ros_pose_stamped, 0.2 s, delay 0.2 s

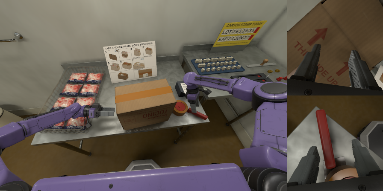R 459 -373 92, -47 -29 -84, -76 62 21, 57. L 448 164 129, 0 -98 -19, 76 12 -64, 50. Base. Head -4 54. Camera 123 -5 730, 59 -4 -81, -7 -100 0
right_pose: {position: {x: 0.4590, y: -0.3734, z: 0.0924}, orientation: {x: 0.436, y: -0.853, z: 0.023, w: 0.285}}
right_gripper: {position: 0.0573}
left_pose: {position: {x: 0.4481, y: 0.1641, z: 0.1288}, orientation: {x: 0.322, y: 0.700, z: -0.580, w: 0.264}}
left_gripper: {position: 0.0500}
base: {forward: 0.0000, left: 0.0000, turn_left: 0.000}
head: {pan: -0.069, tilt: 0.944}

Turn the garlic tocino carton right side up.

right_pose: {position: {x: 0.4668, y: -0.3255, z: 0.1222}, orientation: {x: 0.453, y: -0.808, z: -0.288, w: 0.245}}
right_gripper: {position: 0.0533}
left_pose: {position: {x: 0.4483, y: 0.1640, z: 0.1288}, orientation: {x: 0.322, y: 0.700, z: -0.580, w: 0.264}}
base: {forward: 0.0001, left: 0.0000, turn_left: 0.000}
